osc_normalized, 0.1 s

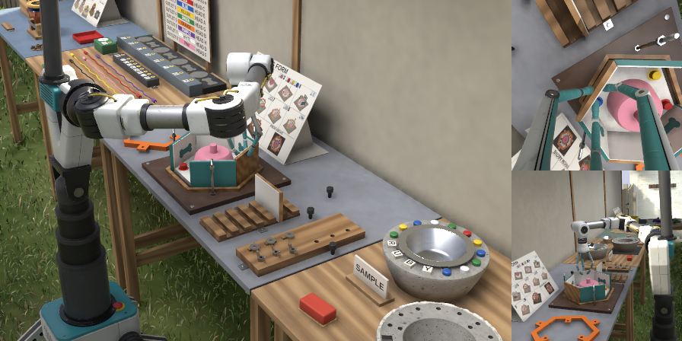R 506 -241 112, 2 -6 -100, -49 87 -6, 21, tips 0 -12 200, 17 8 199, -18 7 199. Base. Camera -581 -1978 1138, 48 74 -47, 84 -55 -1

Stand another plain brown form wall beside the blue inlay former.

[-0.003, 0.000, -0.002, 0.000, 0.000, 0.000, 0.93, 0.000, 0.000, 0.000, 0.000, 0.000, 0.000, 0.000, 0.000, 0.000, 0.000, 0.000, 0.000]
